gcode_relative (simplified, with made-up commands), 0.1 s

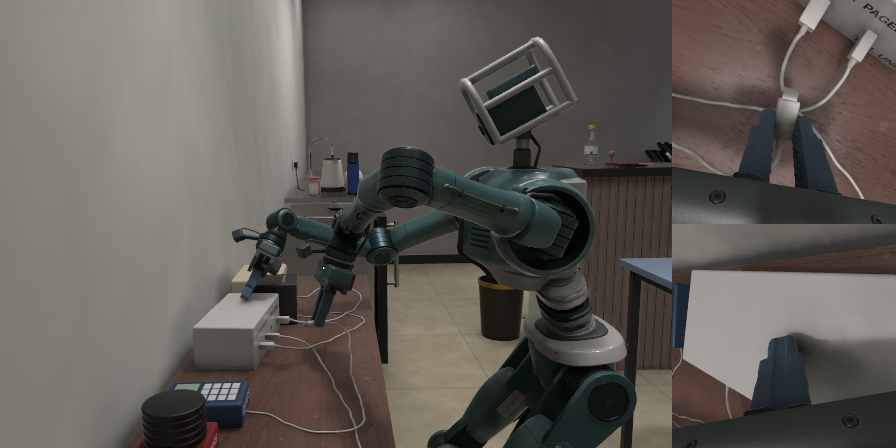R 651 -25 911, 35 59 -72, 32 -80 -50, 0. L 476 105 891, 33 9 -94, 26 -96 0, 16. Base. Camera 404 1290 1269, 3 -99 -15, -100 -2 -2

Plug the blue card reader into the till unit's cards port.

T2 G91 G1 X4.1 Y-13.3 Z-2.7 A-0.1 B0.2 C-3.9 S0.3
